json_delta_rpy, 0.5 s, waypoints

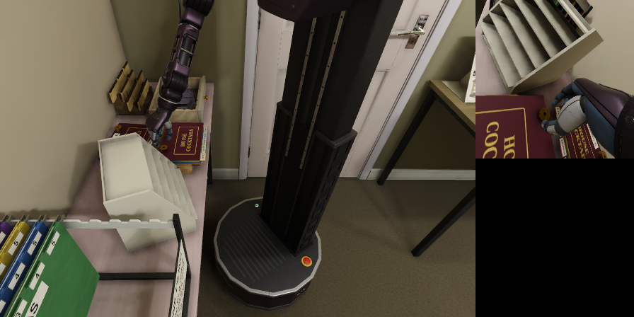R 325 -257 842, 0 0 -100, 97 24 0, 19, tips 13 16 104, 13 59 105, 5 36 62, -8 34 56, -18 33 50. Base. Camera 535 455 1466, -42 -57 -70, -82 57 3

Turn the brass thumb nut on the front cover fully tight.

{"arm": {"position": {"x": 0.7, "y": 0.3, "z": -12.7}, "grip": 0.27, "thumb": {"thumb_x": -1.0, "thumb_y": 0.2, "thumb_z": 0.9}, "index": {"index_x": -1.0, "index_y": 4.7, "index_z": 1.0}, "middle": {"middle_x": 0.0, "middle_y": 1.0, "middle_z": 0.8}, "ring": {"ring_x": 0.0, "ring_y": 0.0, "ring_z": -0.5}, "little": {"little_x": 0.3, "little_y": 0.0, "little_z": -0.6}}, "base": {"forward": 0.1, "left": 0.0, "turn_left": 0.0}}
